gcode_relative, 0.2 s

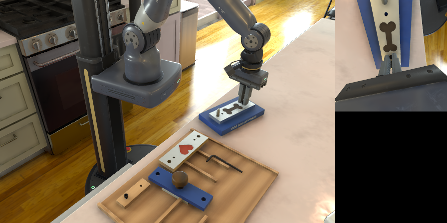R 480 -41 53, -1 1 -100, -96 28 1, 8. Base. Camera 630 -897 609, -37 72 -59, 89 46 0

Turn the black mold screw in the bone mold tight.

G91 G1 X0.0 Y0.0 Z0.0 A-0.4 B0.4 C-23.9 S7.5
